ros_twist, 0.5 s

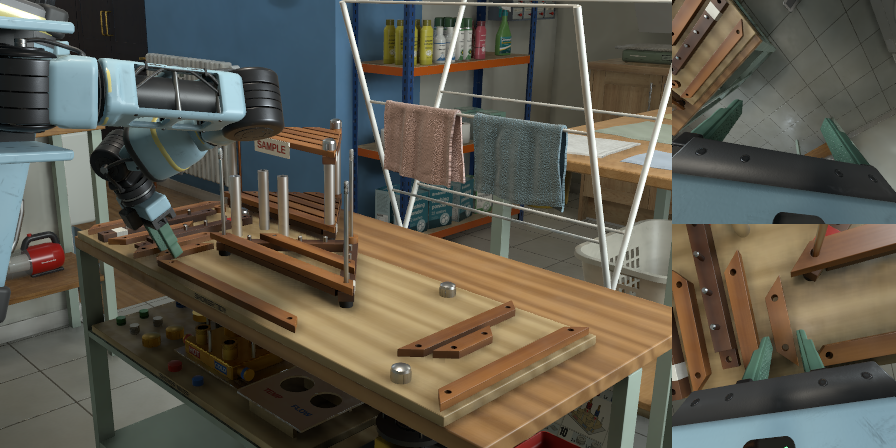R 396 -55 36, 43 -5 -90, -12 -99 0, 35. L 409 368 273, 0 1 -100, -50 87 0, 110. Base. Camera -451 -1232 510, 71 64 -29, 67 -75 0

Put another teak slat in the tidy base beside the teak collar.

right_twist: {linear: {x: 0.000, y: 0.002, z: -0.004}, angular: {x: 0.00, y: 0.00, z: 0.00}}
right_gripper: {position: 0.000}
left_twist: {linear: {x: 0.000, y: 0.000, z: 0.000}, angular: {x: 0.00, y: 0.00, z: 0.00}}
left_gripper: {position: 0.110}
cmd_vel: {linear: {x: 0.000, y: 0.000}, angular: {z: 0.000}}
